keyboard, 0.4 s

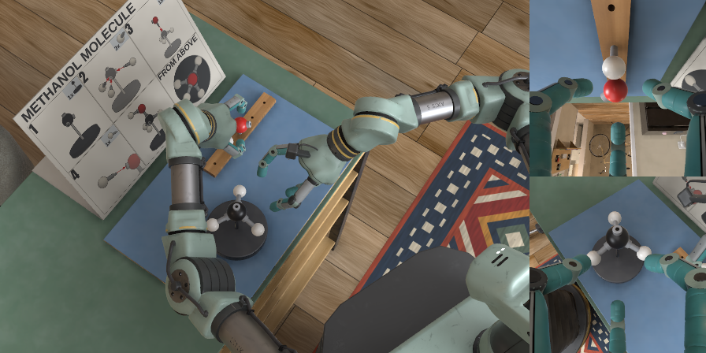R 63 1283 575, -67 71 -22, 6 35 93, 65, tips 0 -40 147, 35 20 147, -35 20 147. L -28 1358 747, 33 82 46, -94 28 18, 60, tips 0 38 146, 33 -19 146, -33 -19 146. Base. Camera 1444, 3 91 42, 100 -3 0

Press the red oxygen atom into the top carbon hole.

R> x1 L> d11 f15 w10 x9 thumb 0 -5 0 index -4 2 0 middle 4 2 0
